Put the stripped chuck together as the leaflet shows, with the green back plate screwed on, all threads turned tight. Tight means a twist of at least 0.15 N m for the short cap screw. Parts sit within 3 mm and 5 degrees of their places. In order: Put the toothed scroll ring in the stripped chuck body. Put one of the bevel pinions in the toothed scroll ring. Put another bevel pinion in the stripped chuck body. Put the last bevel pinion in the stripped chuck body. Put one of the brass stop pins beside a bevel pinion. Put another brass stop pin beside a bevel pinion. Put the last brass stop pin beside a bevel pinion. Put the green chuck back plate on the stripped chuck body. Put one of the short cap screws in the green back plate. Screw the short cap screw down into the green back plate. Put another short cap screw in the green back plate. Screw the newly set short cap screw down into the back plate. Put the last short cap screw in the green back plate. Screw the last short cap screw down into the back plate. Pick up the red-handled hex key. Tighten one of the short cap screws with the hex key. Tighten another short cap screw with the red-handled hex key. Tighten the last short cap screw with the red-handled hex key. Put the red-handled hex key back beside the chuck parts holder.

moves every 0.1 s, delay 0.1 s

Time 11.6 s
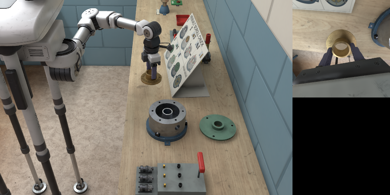C539 R505713550500600500532500405056e434665604

R517494448499507500500
R516495448499506500500
R515495448500507499500
R515495447500507499500
R516496448500506500500
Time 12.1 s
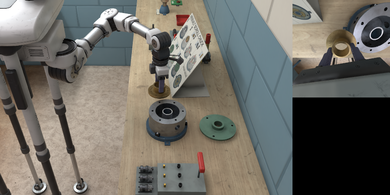C539 R514711522500600500519500402056e459661593

R515498450500506500500
R514499455500505499500
R510501467499504499500
R506501480
R502500492500501500500
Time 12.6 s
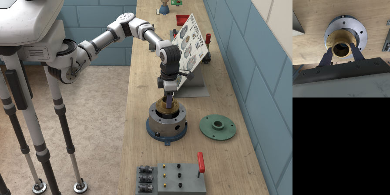C539 R521711497500600500509500400056e478659576

hold
hold
hold
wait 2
R499498501
hold
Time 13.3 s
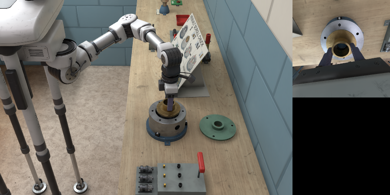C539 R522712495500600500508500400056e480659575

hold
hold
R498501498
R497504497
R498505498
R500505499
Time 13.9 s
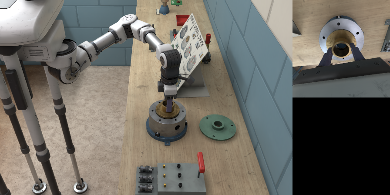C539 R521714495500600500508500400056e480660575

R500502500
hold
hold
hold
R500503500
R500508500
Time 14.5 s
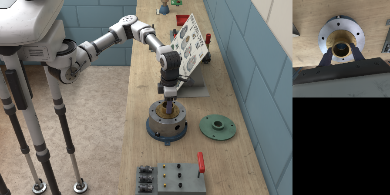C539 R521716495500600500508500400056e480661575

R500514500
R500517501
R500517500
R500514500
R500510501
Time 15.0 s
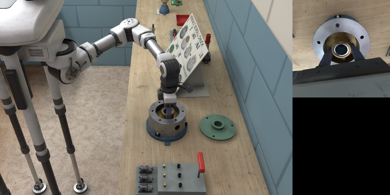C539 R521724494500600500508500400056e481665575

R500509501500500500510
hold
R500501500
hold
hold
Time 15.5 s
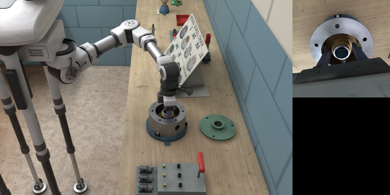C539 R521727495500600500508500400066e481667576

hold
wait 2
R500494500
R500486500
R499477500
R498471497500500500468
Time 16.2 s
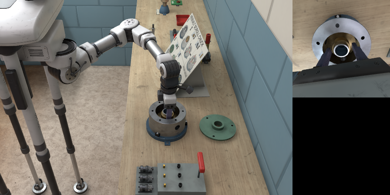C539 R521724495500600500508500400066e481665575

R495474488500501500500
R489483476
R483494463500502500500
R478502452500502500500
R476508447500502500500
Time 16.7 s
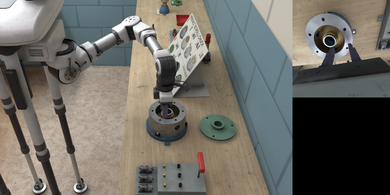C539 R515715483500600500506500400036e484659569

R475512445500502500500
R475515445500503500500
R475516446499503500500
R475517446499503500500
R476518448
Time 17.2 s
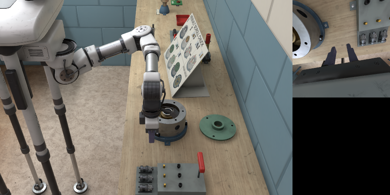C539 R502722454500600500502500400034e496660546

R479518454500502500500
R483517462499502500500
R489514474
R493510486
R497505494
